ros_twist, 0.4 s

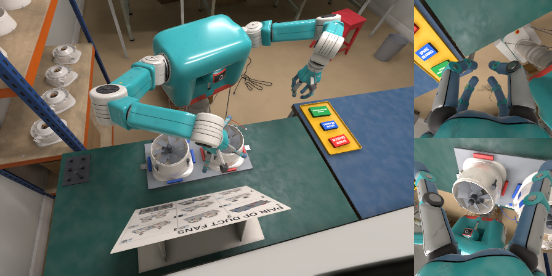R 477 -240 183, -18 39 -90, -88 -48 -3, 126, tips 0 -96 109, 97 0 108, 0 97 108, -97 0 108. L 453 196 180, 0 -1 -100, -6 -100 1, 31, tips 0 22 123, 22 0 123, 0 -22 123, -22 0 123. Base. Camera 724 -495 764, -41 35 -84, 56 83 6

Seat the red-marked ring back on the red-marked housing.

right_twist: {linear: {x: -0.030, y: 0.065, z: -0.029}, angular: {x: -0.24, y: -0.34, z: 0.57}}
right_gripper: {position: 0.126}
right_thumb: {thumb_x: 0.000, thumb_y: 0.001, thumb_z: -0.001}
right_index: {index_x: 0.017, index_y: 0.000, index_z: -0.011}
right_middle: {middle_x: 0.000, middle_y: 0.014, middle_z: -0.010}
right_ring: {ring_x: -0.012, ring_y: 0.000, ring_z: -0.011}
left_twist: {linear: {x: 0.000, y: 0.000, z: 0.000}, angular: {x: 0.00, y: 0.00, z: 0.00}}
left_gripper: {position: 0.031}
left_thumb: {thumb_x: 0.000, thumb_y: 0.000, thumb_z: 0.000}
left_index: {index_x: 0.000, index_y: 0.000, index_z: 0.000}
left_middle: {middle_x: 0.000, middle_y: 0.000, middle_z: 0.000}
left_ring: {ring_x: 0.000, ring_y: 0.000, ring_z: 0.000}
cmd_vel: {linear: {x: 0.000, y: 0.000}, angular: {z: 0.000}}
